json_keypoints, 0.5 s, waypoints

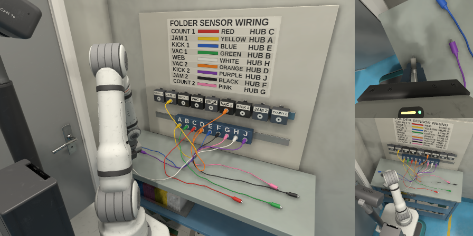R 345 295 21, 9 34 -94, 97 -25 0, 13. Base. Camera -228 -434 671, 73 53 -43, 58 -82 -3
{"arm": {"points": [334.6, 253.7, 133.2, 329.2, 298.7, 20.8, 361.4, 290.5, 20.9]}, "base": [0.0, 0.0, 0.000]}

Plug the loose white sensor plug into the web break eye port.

{"arm": {"points": [332.8, 277.6, 261.9, 344.3, 319.0, 149.4, 361.8, 309.3, 149.4]}, "base": [-0.1, 0.0, 0.000]}
